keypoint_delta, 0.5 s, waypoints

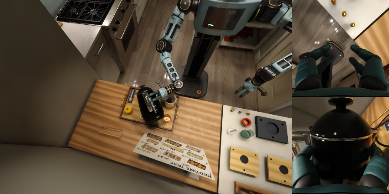R -61 826 336, -92 6 -38, -9 93 36, 112, tips 18 -65 130, 19 71 128, -19 75 125, -19 -72 127. L 582 894 391, -7 100 -4, -87 -8 -49, 47, tips 19 32 130, 19 -31 131, -19 -31 131, -19 31 131. Base. Camera 1035, -8 92 39, 100 9 0

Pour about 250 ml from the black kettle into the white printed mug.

R500499504497499514503494488t500526505i500450506m500448509r500548507 L502500501504499503496499498t500499500i500500500m500500500r500500500 B500500500
